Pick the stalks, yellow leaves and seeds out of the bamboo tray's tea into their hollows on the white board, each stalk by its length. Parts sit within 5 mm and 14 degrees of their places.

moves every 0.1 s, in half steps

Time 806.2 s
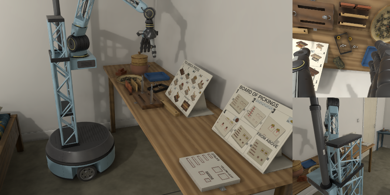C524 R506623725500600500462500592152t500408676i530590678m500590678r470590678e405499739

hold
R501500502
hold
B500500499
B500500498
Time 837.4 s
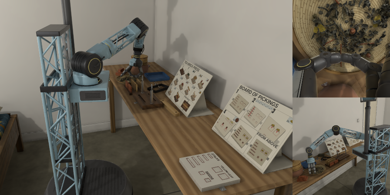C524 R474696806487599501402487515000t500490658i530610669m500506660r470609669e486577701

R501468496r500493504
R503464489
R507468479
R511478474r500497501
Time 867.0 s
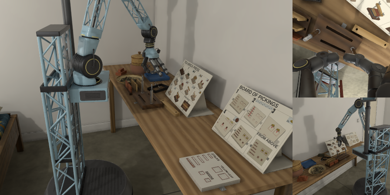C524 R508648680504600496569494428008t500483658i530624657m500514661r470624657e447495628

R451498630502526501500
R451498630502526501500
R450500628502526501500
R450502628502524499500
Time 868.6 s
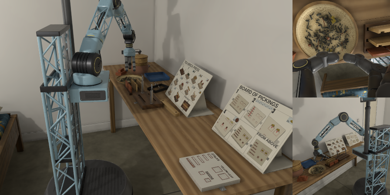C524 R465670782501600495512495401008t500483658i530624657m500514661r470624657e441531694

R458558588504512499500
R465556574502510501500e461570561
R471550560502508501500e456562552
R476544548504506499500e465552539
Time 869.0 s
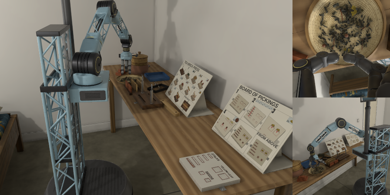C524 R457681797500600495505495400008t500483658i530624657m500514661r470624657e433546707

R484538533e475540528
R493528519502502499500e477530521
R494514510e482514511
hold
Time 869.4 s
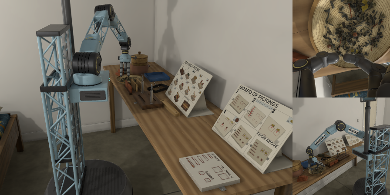C524 R455686801501600495504495400008t500483658i530624657m500514661r470624657e429553712

hold
hold
hold
hold
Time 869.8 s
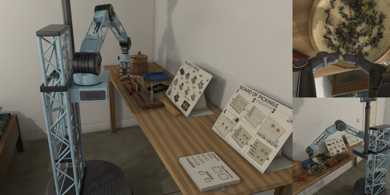C524 R456686801501600496504496400008t500483658i530624657m500514661r470624657e429553712

hold
hold
hold
hold
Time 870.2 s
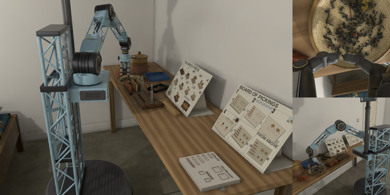C524 R456686801501600496504496400008t500483658i530624657m500514661r470624657e429553712

hold
hold
hold
hold
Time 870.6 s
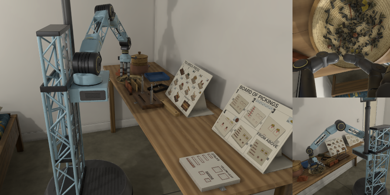C524 R456686801501600496504496400008t500483658i530624657m500514661r470624657e429553712

hold
R516516500498500501500
R533536499496500499500
R535550499
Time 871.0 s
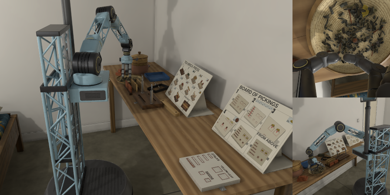C524 R460691801501600494504494400008t500483658i530624657m500514661r470624657e430556713

R523548500498500501500
R510536497
R504524499
R500516500
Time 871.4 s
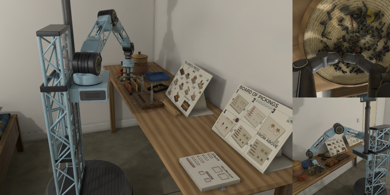C524 R462698801501600493504493400008t500483658i530624657m500514661r470624657e433562716

R500510500
R500508500
R499508498
hold
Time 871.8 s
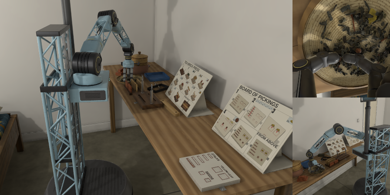C524 R462699801501600494504494400007t500484657i530624657m500514660r470624657e433563716

Rt500500501
hold
hold
Rt500499502m500501500
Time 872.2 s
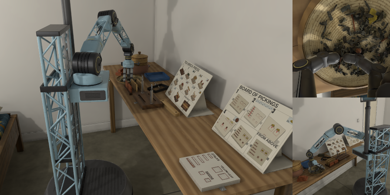C524 R462699801501600494504494400006t500484657i530624657m500514660r470624657e433563716

hold
hold
Rt500498503
hold
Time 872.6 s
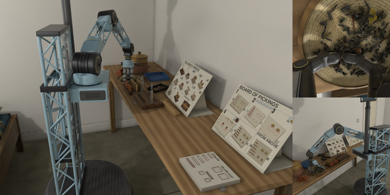C524 R462699801501600494504494400007t500484657i530624657m500515660r470624657e433563716

hold
hold
Rt500497503
hold
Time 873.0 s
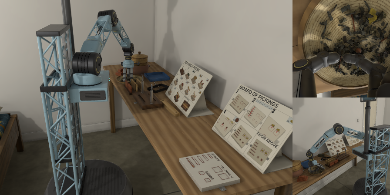C524 R462699801501600494504494400007t500484657i530624657m500515660r470624657e433563716

Rt500502501m500497500
R499508498t500504501m500495500
hold
Rt500503501m500495500
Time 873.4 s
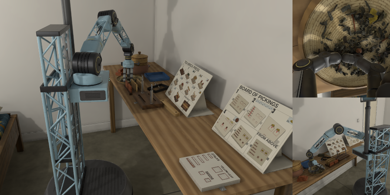C524 R462699801501600494504494400000t500489657i530624657m500510660r470624657e433563716

Rt500503501m500495500
Rm500495500
Rt500503501m500499500
hold
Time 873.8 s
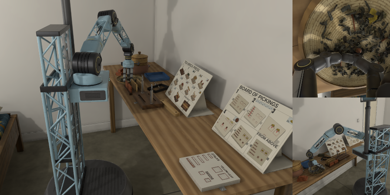C524 R462699801501600494504494400000t500490657i530624657m500509661r470624657e433563716

R499504498t500499500
R499498498t500500499i500499501m500495497r500499501
R499490498t500502498i500493506m500492496r500494505
R499482498t500504498m500490495r500493506
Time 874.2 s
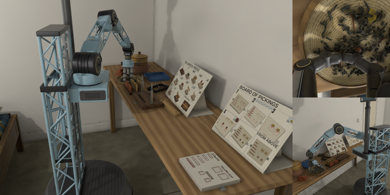C524 R462698801501600493504493400000t500490657i530621660m500509660r470621660e433563716

R502474499i500492506r500492506
R502466499i500492506r500492506
R500462500i500492506r500492506
R498462499i500492505r500492505
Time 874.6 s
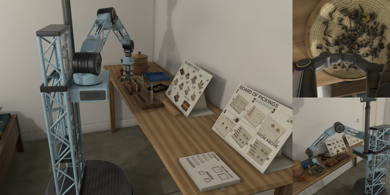C524 R462691801501600494504494400000t500490657i530611667m500508661r470612667e432559714

R500470500i500492505r500492505
R500486500i500492505r500492505
Ri500492505r500492505
Ri500492504r500493504
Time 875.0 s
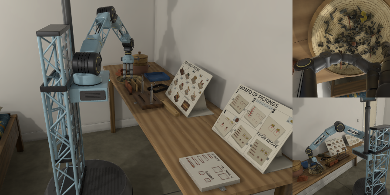C524 R462689801501600493504493400000t500490657i530601673m500508661r470602673e432557713

hold
Ri500496502
Ri500497501r500498501
hold
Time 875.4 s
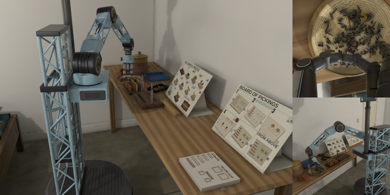C524 R462689801501600493504493400000t500490657i530595676m500508661r470598675e432557713

hold
Rr500499500
Rr500499500
Rr500499500
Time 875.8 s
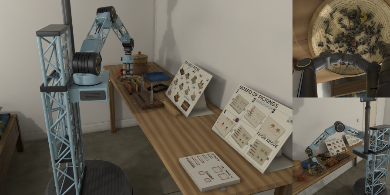C524 R462689801501600493504493400000t500490657i530595676m500508661r470597676e432557713

Rr500498501
hold
hold
hold
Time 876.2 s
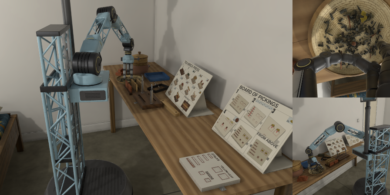C524 R462689801501600493504493400000t500490657i530595676m500508661r470595676e432557713

hold
hold
hold
hold
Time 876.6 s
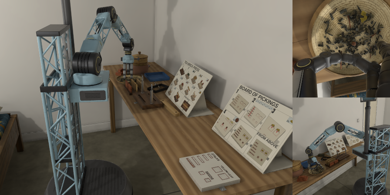C524 R462689801501600493504493400000t500490657i530595676m500508661r470595677e432557713

hold
hold
R505486488500482500500
R510474476498462501500
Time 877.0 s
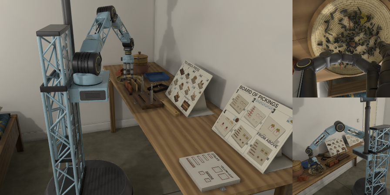C524 R462687800501600493512493401000t500490657i530595676m500508661r470595677e432556713

R515470465498444499500
R515480463498432499500
R515486463498426499500
R515490463498426499500
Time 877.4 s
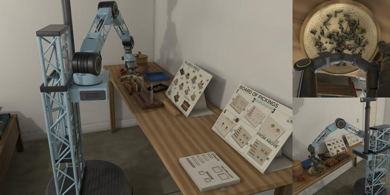C524 R466683792506600493557491418000t500490657i530595676m500508661r470595677e435548708

R515496463498426499500
R513504463498426499500
R515516463498426499500e533480476
R515526465499430498500e534486480
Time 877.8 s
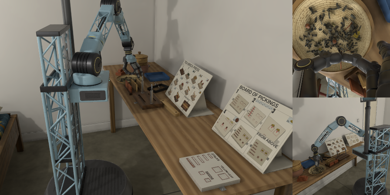C524 R469685785510599496591489459000t500490657i530595676m500508661r470595677e441542703

R510536475499448498500e525500493
R504542484499470498500
R500546494
R501540498500498500500
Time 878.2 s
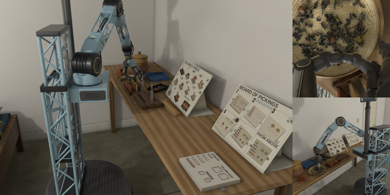C524 R470694782512599498597488478000t500490657i530595676m500508661r470595677e444544703

R500528500
R498524499
R498520501
R498514501
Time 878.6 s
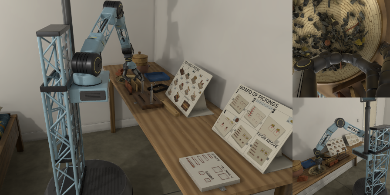C524 R470698782512599498597487478000t500490657i530597675m500508661r470595677e444547705

R500506500501500502500
R499506498
hold
hold
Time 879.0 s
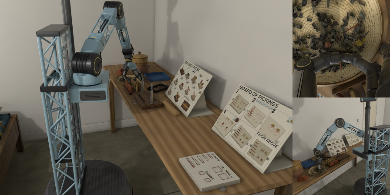C524 R470699782512599498597488478000t500490657i530597675m500508661r470595677e445548705

hold
hold
hold
hold
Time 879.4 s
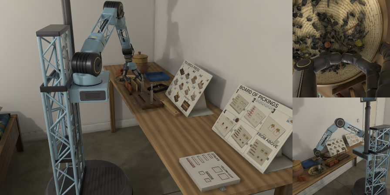C524 R470699782512599498597488478000t500490657i530597675m500508661r470595676e445548705

hold
Rt500504498i500499501r500501499
Rt500500499i500509496m500497497r500511494
Rt500495500i500519489m500504498r500521487
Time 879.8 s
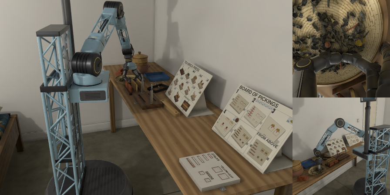C524 R470699782512599498597488478000t500489657i530602673m500509660r470601673e445548705

Rt500493501m500507500r500522486
Rt500492501i500516489r500516489
Ri500512490m500504501r500510492
Rt500495501i500508493m500502500r500507495
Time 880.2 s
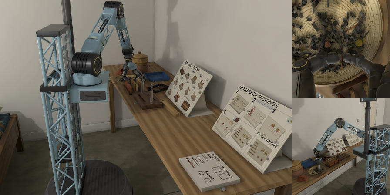C524 R470699782511599498597488478009t500483657i530622659m500515660r470621659e445548705

Rt500496502
hold
hold
hold
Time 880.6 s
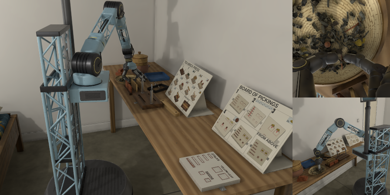C524 R470699782511599498597488478011t500481657i530624657m500516660r470625657e445548705

hold
Rt500498502
hold
hold
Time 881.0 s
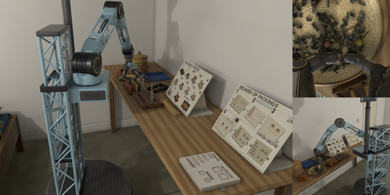C524 R470699782511599498597488478011t500481658i530625657m500516660r470625657e445548705

hold
Rt500499502
hold
hold
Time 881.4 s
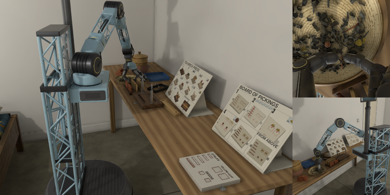C524 R470699782511599498597489478011t500482658i530625657m500516660r470625657e445547705

R500482500
R499460498
R500440492501506504500t500500501
R500438484503510510500t500501499
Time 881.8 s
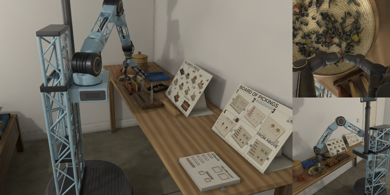C524 R469691781510600498596490475012t500481659i530625657m500516660r470625657e445543702

R499454473503512512500
R497476466503510510500
R494492477
R500498492499502502500
